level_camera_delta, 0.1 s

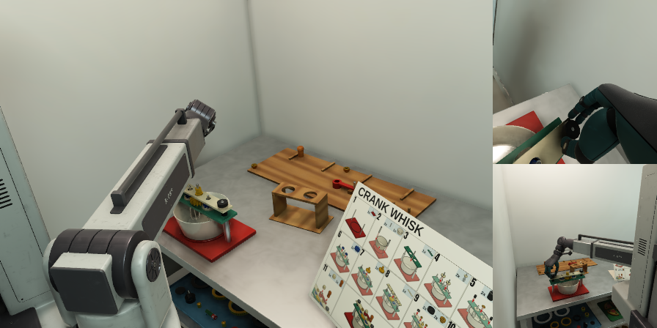R -290 690 1263, 0 100 0, -91 0 41, 30, tips 15 25 122, 23 70 123, 6 70 123, -9 32 78, -18 32 70. Base. Camera 1701, -5 47 88, 99 11 0

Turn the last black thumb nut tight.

R500500500499500500498t500502500i500499500m500499500r500500500l500500500 B500500500
